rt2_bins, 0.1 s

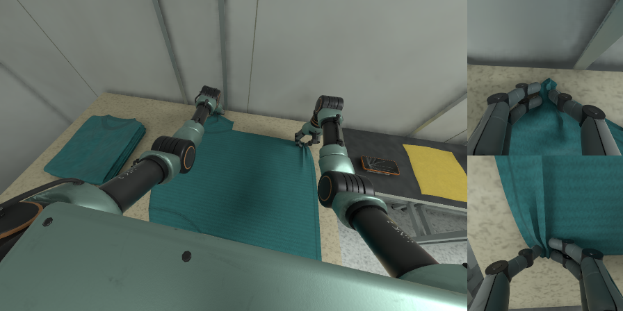R 647 -218 16, 3 2 -100, 0 100 2, 11, tips 0 -14 143, 12 14 144, -12 15 145. L 765 251 18, 50 15 -85, 4 -99 -15, 10, tips 0 14 143, 12 -15 145, -12 -12 144. Base. Head 12 57. Camera 122 14 648, 53 11 -84, 20 -98 0

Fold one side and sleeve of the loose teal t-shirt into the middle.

0 128 129 128 128 128 128 209 128 128 128 128 128 128 128 128 128 128 128 128 130 128 129 209 128 128 128 128 128 128 128 128 128 128 128 128 128 128
